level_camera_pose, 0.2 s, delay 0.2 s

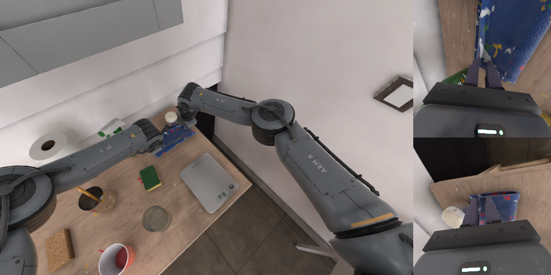R -114 650 485, -21 94 27, 59 34 -73, 18. L -269 648 364, -33 85 41, 54 53 -66, 19. Camera 1561, 0 85 53, 100 0 0
R471662371479594527559534427018 L433662341467585541554553434019

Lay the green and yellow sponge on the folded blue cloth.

R481650371479594527559534427018 L436653334467586538568550446057
